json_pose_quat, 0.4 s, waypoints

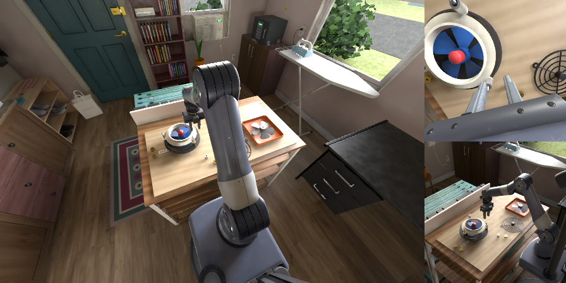R 578 4 195, 1 1 -100, -1 -100 -1, 35. Base. Head -22 52. Camera 11 125 797, 57 -23 -79, -37 -93 0
{"arm": {"position": [0.578, 0.004, 0.195], "rotation": [0.004, -1.000, 0.004, -0.005], "gripper": 0.035}, "base": [0.000, 0.000, 0.000], "head": [-0.383, 0.907]}

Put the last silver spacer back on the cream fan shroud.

{"arm": {"position": [0.484, -0.013, 0.189], "rotation": [0.001, -1.000, 0.020, -0.003]}, "head": [-0.380, 0.904]}
